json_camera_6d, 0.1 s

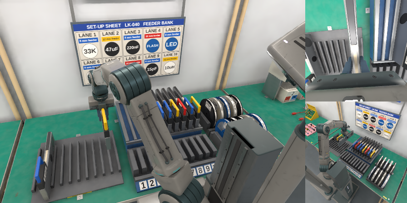R -238 79 1011, -3 81 58, 96 -15 26, 22. Base. Camera 827, 3 -81 -58
{"arm": {"position": [-0.238, 0.079, 1.011], "rotation": [-0.294, -0.567, 0.770, 0.955, -0.145, 0.258], "gripper": 0.022}, "base": [0.000, 0.000, 0.000]}

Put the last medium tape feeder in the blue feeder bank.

{"arm": {"position": [-0.197, 0.050, 1.038], "rotation": [-0.285, -0.583, 0.761, 0.958, -0.143, 0.249], "gripper": 0.000}, "base": [0.000, 0.000, 0.000]}
